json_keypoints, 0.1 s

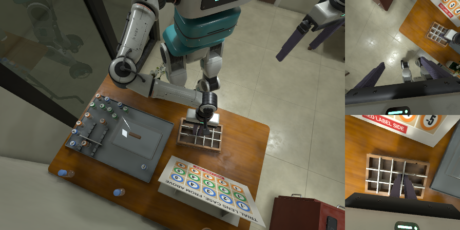R 479 -218 33, 11 -8 -99, -55 -84 1, 12. L 420 133 380, 0 0 -100, 0 -100 0, 128. Base. Camera 652 -419 852, -34 15 -93, 38 93 1
{"right": {"points": [465.3, -208.5, 152.2, 487.6, -205.2, 33.2, 470.3, -231.6, 33.5]}, "left": {"points": [419.8, 133.2, 499.9, 419.9, 59.2, 379.9, 419.7, 207.2, 379.8]}, "base": [0.0, 0.0, 0.000]}

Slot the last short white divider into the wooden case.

{"right": {"points": [464.8, -211.3, 181.6, 487.3, -207.8, 62.7, 470.2, -234.3, 62.9]}, "left": {"points": [419.7, 133.3, 499.8, 419.8, 59.2, 379.8, 419.6, 207.2, 379.8]}}
